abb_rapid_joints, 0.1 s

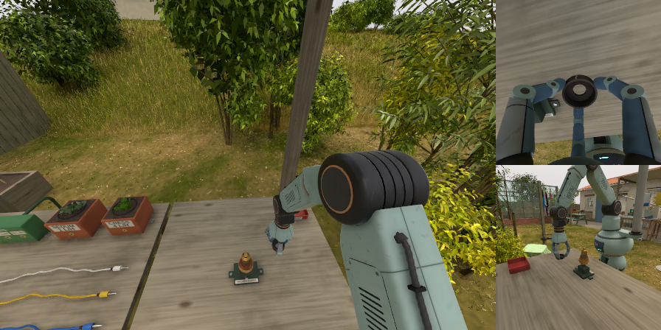R joints -16 38 107 -2 31 138, 457 139 877, 0 1 -100, -50 -87 0, 50, tips 0 -31 146, 29 18 146, -30 18 146. Torso joints 308. Base. Camera 56 221 1576, 80 10 -59, 12 -99 0
MoveAbsJ [-16.3,37.6,106.7,-2.4,30.6,138.2], vmax, fine, tool0;
g_MoveTo 50.4;
Set_thumb [0.0,-30.8,146.2];
Set_index [29.5,17.5,146.3];
Set_middle [-29.7,17.5,146.2];
Set_torso [308.0];
Set_base [0.0,0.0,0.0];

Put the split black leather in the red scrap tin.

MoveAbsJ [-13.7,38.1,100.5,-1.7,35.6,123.2], vmax, fine, tool0;
g_MoveTo 35.7;
Set_thumb [0.0,-22.0,143.2];
Set_index [18.3,11.0,142.9];
Set_middle [-19.6,11.5,143.0];
Set_base [0.1,0.0,0.0];
